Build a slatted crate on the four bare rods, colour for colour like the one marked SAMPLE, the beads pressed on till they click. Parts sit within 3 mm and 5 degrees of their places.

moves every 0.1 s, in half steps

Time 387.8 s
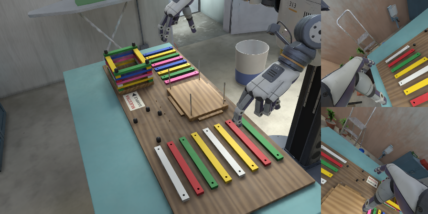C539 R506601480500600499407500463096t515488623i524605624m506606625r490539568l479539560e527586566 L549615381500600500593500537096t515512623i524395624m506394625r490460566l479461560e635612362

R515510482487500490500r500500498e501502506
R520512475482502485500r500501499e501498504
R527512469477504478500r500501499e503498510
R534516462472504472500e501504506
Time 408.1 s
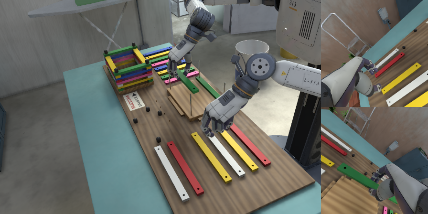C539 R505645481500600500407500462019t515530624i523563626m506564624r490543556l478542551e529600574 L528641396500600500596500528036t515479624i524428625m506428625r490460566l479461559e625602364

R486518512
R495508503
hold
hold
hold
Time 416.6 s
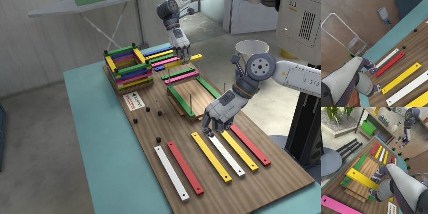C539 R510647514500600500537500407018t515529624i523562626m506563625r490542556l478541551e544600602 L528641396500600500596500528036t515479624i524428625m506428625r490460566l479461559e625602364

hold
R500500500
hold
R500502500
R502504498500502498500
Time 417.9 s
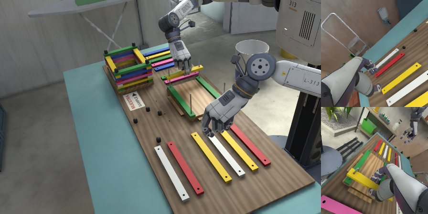C539 R511663514501600500536500407018t515529624i523562626m506563625r490542556l478541551e544605602 L528641396500600500596500528036t515479624i524428625m506428625r490460566l479461559e625602364

R500570500
R502554500
R500534500t501510497i499494498m500496498
R500518500t499500500i500499500m500499500
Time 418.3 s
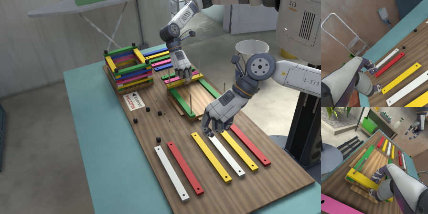C539 R511673514501600500537500407019t515528624i523562626m506563625r490542556l478541551e544609600 L528641396500600500596500528036t515479624i524428625m506428625r490460566l479461559e625602364

Rt500498500i500502500m500502500e498496498
Rt500496500i500505500m500504500
Rt500494500i500510500m500508500r500499502l500499501
Rt500494500m500507500r500497503l501497503
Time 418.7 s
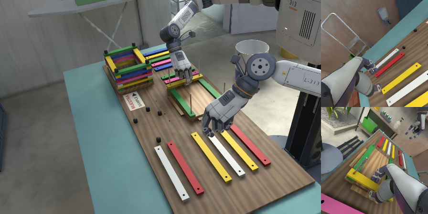C539 R511673514501600500537500407031t515523624i523569626m506569625r490542557l478541551e543608600 L528641396500600500596500528036t515479624i524428625m506428625r490460566l479461559e625602364

Rt500498500i500505499r500499506l501498505
R500496500t500502500i500499499m500499500r500499504
R499482504m500498500r500500503
R498464512i500498500r500500502l500500502
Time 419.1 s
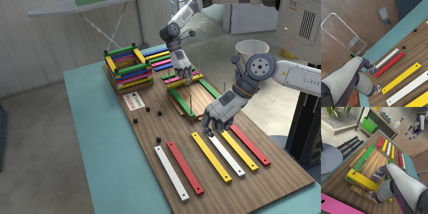C539 R511671514501600500537500407031t515523624i523571625m506570625r490540562l479539556e544608601 L528641396500600500596500528036t515479624i524428625m506428625r490460566l479461559e625602364

R494450542r500500502
R490444571500502500500r500500502l500500502
R484450599500504500500r500500502
R482458613500504500500r500500502l500500502
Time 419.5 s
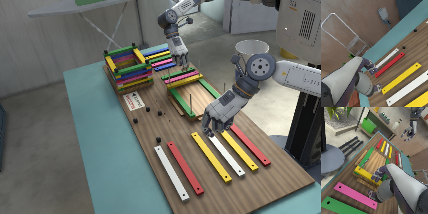C539 R508661529500600500535500406031t515524624i523570625m506569625r490540564l479539558e550604608 L528641396500600500596500528036t515479624i524428625m506428625r490460566l479461559e625602364

R481466617500504500500r500500502
R481468615500504500500
R481466615
R481466615502504500500
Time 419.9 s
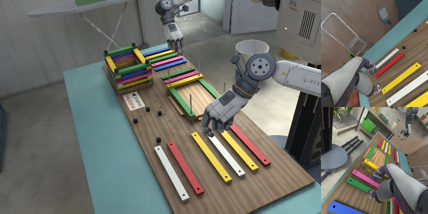C539 R505654552500600500533500406031t515524624i523570625m506569625r490540566l478539559e559600617 L528641396500600500596500528036t515479624i524428625m506428625r490460566l479461559e625602364

R481466617
R481466617500504500500
R481466615500504500500
R481466615
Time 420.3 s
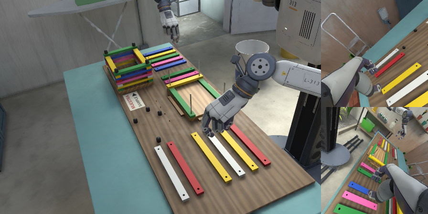C539 R501648573500600499530499405031t515524624i523570625m506569625r490540566l478539559e566598622 L528641396500600500596500528036t515479624i524428625m506428625r490460566l479461559e625602364

R484466611502504498500
R483468603
R486476585
R489484559502502500500
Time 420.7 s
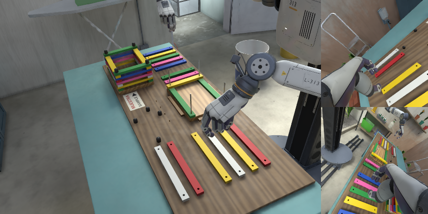C539 R498642595500600500528500404031t515524624i523570625m506569625r490540566l478539559e567597622 L528641396500600500596500528036t515479624i524428625m506428625r490460566l479461559e625602364

R494492529
hold
hold
R500500500
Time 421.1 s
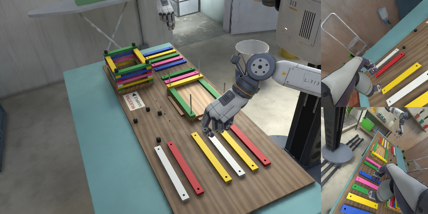C539 R498641597500600500528500404031t515524624i523570625m506569625r490540566l478539559e567597622 L528641396500600500596500528036t515479624i524428625m506428625r490460566l479461559e625602364

R500500500
B500496503
B500483513
B500468525
R497506506498500500500 B500457533
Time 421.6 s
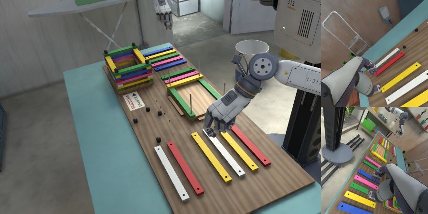C539 R492640596500600501531501405031t515524624i523570625m506569625r490540566l478539559e560597625 L530641397500600500595500531036t515479624i524428625m506428625r490460566l479461559e628602369

B499458532
B498468524
B498485511
hold
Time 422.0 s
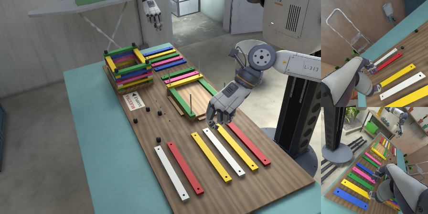C539 R480642600501600499538499407031t515524624i523570625m506569625r490540566l478539559e547597632 L532641404500600499593500538036t515479624i524428625m506428625r490460566l479461559e633602381

R504492491
hold
hold
hold
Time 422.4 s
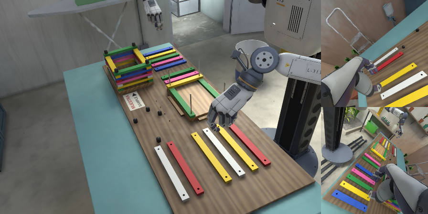C539 R481641599500600500537500407031t515524624i523570625m506569625r490540566l478539559e548597631 L533641402500600500593500537036t515479624i524428625m506428625r490460566l479461559e633602380

hold
hold
hold
hold
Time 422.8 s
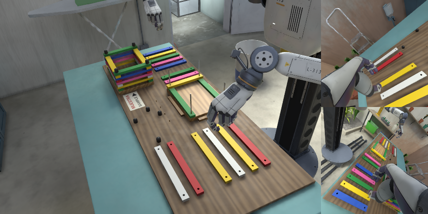C539 R482641599500600500537500407031t515524624i523570625m506569625r490540566l478539559e548597631 L533641402500600500593500537036t515479624i524428625m506428625r490460566l479461559e633602380

hold
R500514500i500501500m500501500 L500508506
R500532500t500505499i500498500m500499500r500500499 L504520509
R500566500t501500500i500501500m500501500r499500500 L506544518
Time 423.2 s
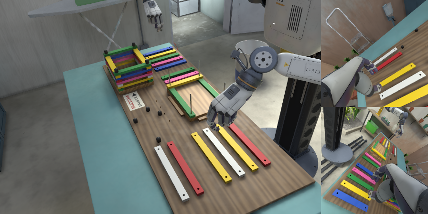C539 R481644599500600500537500407030t515525624i523570625m506570625r490540566l478539559e548597631 L533643403500600500593500537036t515479624i524428625m506428625r490460566l479461559e633603380

R500594500t500504500i500498500m500498500 L506564524
R500610500t500498500i500500501m500500501r500500501 L508582533
R500610500t500499500 L508590535
R500588500 L509590531
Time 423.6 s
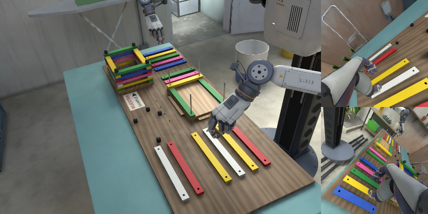C539 R481664599500600500537500407029t515525624i523569626m506569626r490540566l478539559e546600630 L534657409500600500593500537036t515479624i524428625m506428625r490460566l479461559e633609381

R500562500 L506582524e496530507
R500530500i500500499 L504562516
R500512502 L502544507
L501524502
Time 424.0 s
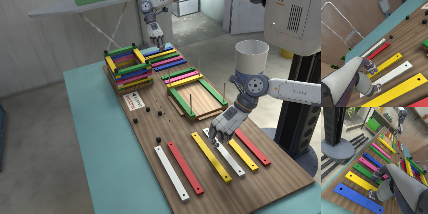C539 R481672599500600500537500407029t515525624i523569625m506569626r490540566l478539559e545602629 L535671413500600500593500537036t515479624i524428625m506428625r490460566l479461559e632614382

hold
hold
hold
R500518500e500512500
R502538500
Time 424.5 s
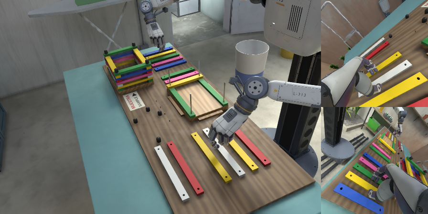C539 R481673599500600500537500407029t515525624i523569625m506569626r490540566l478539559e545603629 L535672413500600500593500537036t515479624i524428625m506428625r490460566l479461559e632615382

R502550500
R502544500
R502530500
R502514500t500504500i500496500m500494499
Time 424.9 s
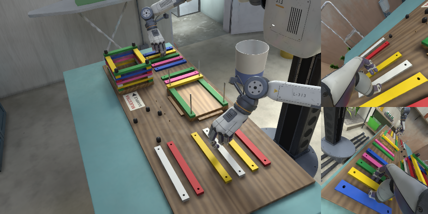C539 R482681599500600500537500407029t515525624i523569625m506569626r490540566l478539559e544606628 L535672413500600500593500537036t515479624i524428625m506428625r490460566l479461559e632616382

R500506500
R498506500i500496500
Rt500500501i500496500m501501500
Rt500503500i500499500m500499500
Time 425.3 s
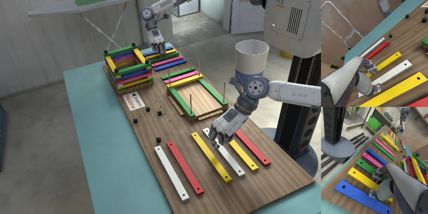C539 R482681599500600499537499407022t515527624i524565625m506564625r490540566l478539559e544606627 L536672413500600500593500537036t515479624i524428625m506428625r490460566l479461559e632616382

Rt501511497i500497499m500496499r500500498l501501498
R500502500t501518494i499494498m500493498r500500497
R501488496t501519493i499492497m500492497l501501497
R502470490t501518494i499490497m499490496r500500497
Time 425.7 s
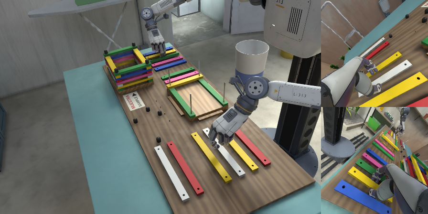C539 R482681599500600500537500407019t516530624i524564625m507564625r490540564l479540557e544606628 L535672413500600500593500537036t515479624i524428625m506428625r490460566l479461559e632616382

R511452466r500500497l500500498
R521444439r500500497l500500498
R532446415r500500497l500500498
R534448405
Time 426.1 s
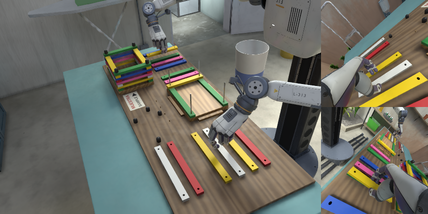C539 R485671588500600500537500407019t515530624i524564625m506563625r490540560l479540555e547602631 L535672413500600500593500537036t515479624i524428625m506428625r490460566l479461559e632616382

R535454402r500501497l500501498
R536454400
R536456400
R536456400r499501498l500501498
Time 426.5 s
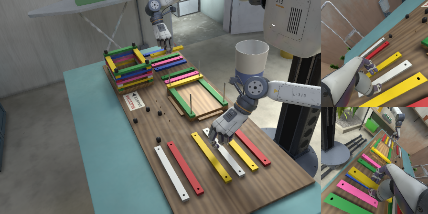C539 R492662569500600500537501407019t515530624i524564625m506563625r490541558l479541553e548601631 L535672413500600500593500537036t515479624i524428625m506428625r490460566l479461559e632616382

R536456400
R536454400
R536454400r500502499
R536454400e466502471
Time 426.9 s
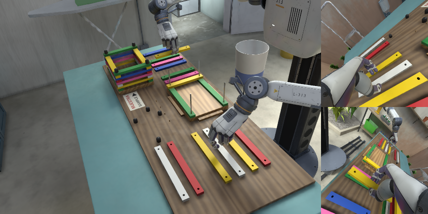C539 R500653549500600500537500407018t515530624i524564625m506563625r490542556l478542551e543602628 L535672413500600500593500537036t515479624i524428625m506428625r490460566l479461559e632616382

R536454400e461498465
R538456400e457500458
R538464398
R537472396
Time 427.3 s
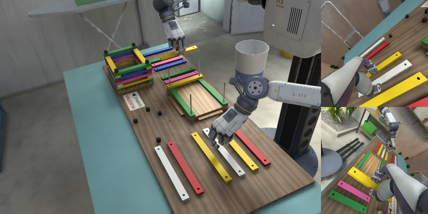C539 R507644529500600500537500407018t515530624i524564625m506563625r490543556l478542551e535603620 L535672413500600500593500537036t515479624i524428625m506428625r490460566l479461559e632616382

R537484394
R539496392
R539502392
R540504390
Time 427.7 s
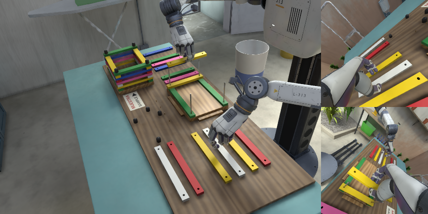C539 R515643508500600500537500407018t515530624i524564625m506563625r490543556l478542551e525605606 L535672413500600500593500537036t515479624i524428625m506428625r490460566l479461559e632616382

R538504392e457504415
R539504392
R540504390
R539504392
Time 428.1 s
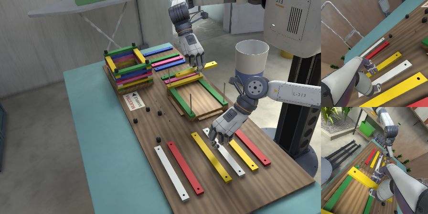C539 R523643486500600501537500407018t515530624i524564625m506563625r490543556l478542551e517606587 L535672413500600500593500537036t515479624i524428625m506428625r490460566l479461559e632616382

R537504396
R534506405e484498407
R525514432
R514520460
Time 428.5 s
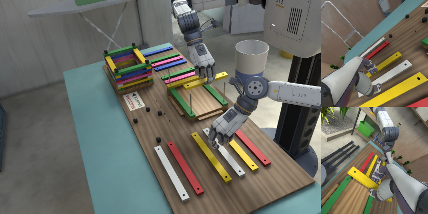C539 R529645467500600501538501407018t515530624i524564625m506563625r490543556l478542551e514607570 L535672412500600500593500537036t515479624i524428625m506428625r490460566l479461559e632616382

R506518485
hold
L500500500
hold
